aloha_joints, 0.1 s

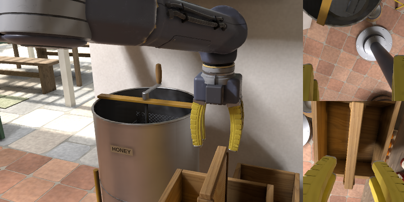R joints 90 37 -104 75 -114 92 -48, 699 -304 434, 0 0 -100, 85 -52 0, 56. L joints 105 54 -80 137 -109 121 -141, 373 243 653, 0 0 -100, -8 -100 0, 110. Camera 465 -874 751, 15 93 -33, 98 -18 -4
[1.836, 0.945, -1.403, 2.391, -1.907, 2.116, -2.464, 1.00, 1.578, 0.652, -1.807, 1.314, -1.988, 1.607, -0.844, 0.50]

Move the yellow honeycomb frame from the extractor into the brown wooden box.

[1.836, 0.944, -1.403, 2.391, -1.907, 2.116, -2.463, 1.00, 1.635, 0.656, -1.813, 1.324, -1.973, 1.662, -0.869, 0.50]
